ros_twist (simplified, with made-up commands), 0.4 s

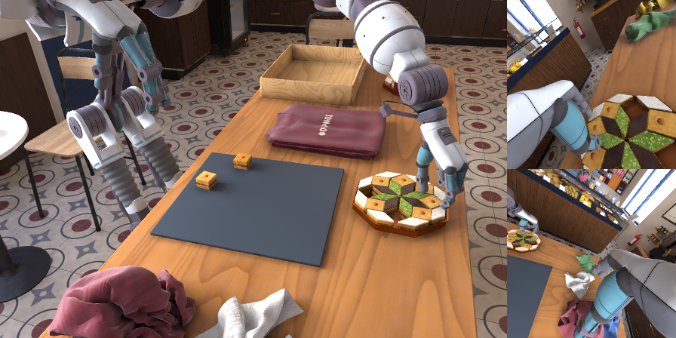R 573 -391 406, 0 0 -100, 100 0 0, 119, tips 21 -14 152, 30 130 154, 6 130 155. L 955 104 55, -1 1 -100, -88 47 1, 28, tips 21 -25 153, 22 -91 155, 8 -54 92. Base. Camera 1122 -764 652, -53 65 -54, 79 61 -5

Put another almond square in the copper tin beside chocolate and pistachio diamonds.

right_twist: {linear: {x: 0.000, y: 0.000, z: 0.000}, angular: {x: 0.00, y: 0.00, z: 0.00}}
right_gripper: {position: 0.119}
right_thumb: {thumb_x: 0.000, thumb_y: 0.000, thumb_z: 0.000}
right_index: {index_x: 0.000, index_y: 0.000, index_z: 0.000}
right_middle: {middle_x: 0.000, middle_y: 0.000, middle_z: 0.000}
left_twist: {linear: {x: -0.017, y: -0.004, z: 0.032}, angular: {x: 0.00, y: 0.00, z: -0.02}}
left_gripper: {position: 0.029}
left_thumb: {thumb_x: 0.000, thumb_y: 0.000, thumb_z: 0.000}
left_index: {index_x: 0.000, index_y: -0.004, index_z: 0.000}
left_middle: {middle_x: 0.000, middle_y: 0.000, middle_z: 0.000}
cmd_vel: {linear: {x: 0.000, y: 0.000}, angular: {z: 0.000}}
